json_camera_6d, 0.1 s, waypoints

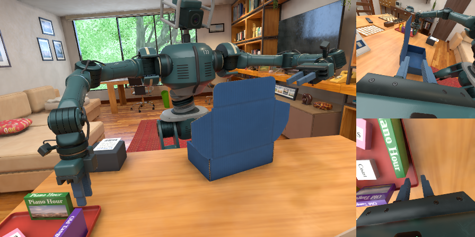R -245 205 528, 7 96 28, -3 -28 96, 28. L 421 -134 725, -87 44 -22, -36 -26 90, 32. Base. Camera 377, -7 -96 -29
{"right": {"position": [-0.245, 0.205, 0.528], "rotation": [-0.997, 0.076, -0.008, -0.029, -0.276, 0.961], "gripper": 0.028}, "left": {"position": [0.421, -0.134, 0.725], "rotation": [-0.342, -0.859, -0.381, -0.358, -0.256, 0.898], "gripper": 0.032}, "base": [0.000, 0.000, 0.000]}

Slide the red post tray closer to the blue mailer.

{"right": {"position": [-0.240, 0.214, 0.532], "rotation": [-0.997, 0.076, -0.008, -0.029, -0.276, 0.961], "gripper": 0.031}, "left": {"position": [0.421, -0.134, 0.725], "rotation": [-0.342, -0.859, -0.381, -0.358, -0.256, 0.898], "gripper": 0.032}, "base": [0.000, 0.000, 0.000]}
